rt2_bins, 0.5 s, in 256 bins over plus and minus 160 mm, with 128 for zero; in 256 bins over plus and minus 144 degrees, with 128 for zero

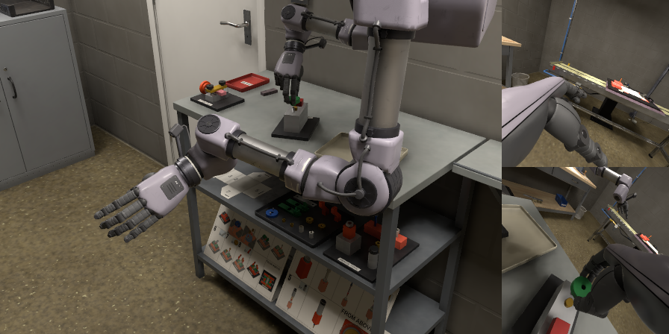R 454 -375 125, 0 1 -100, -13 99 1, 34, tips 14 22 124, 23 70 125, 5 71 125, -12 42 56, -28 40 51. L 492 391 176, 81 27 -51, 24 -96 -12, 96, tips 15 12 123, 26 -105 124, 5 -106 125, -16 -106 122, -40 -102 103. Base. Camera -154 1020 734, 42 -76 -49, -89 -46 -4

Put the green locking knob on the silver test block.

0 127 128 125 128 128 128 204 128 128 128 128 128 128 128 128 128 128 128 128 128 128 128 128 128 128 128 128 128 0 128 128 128 128 128 128 128 128 128 128 128 128 128 128 128 128 128 128
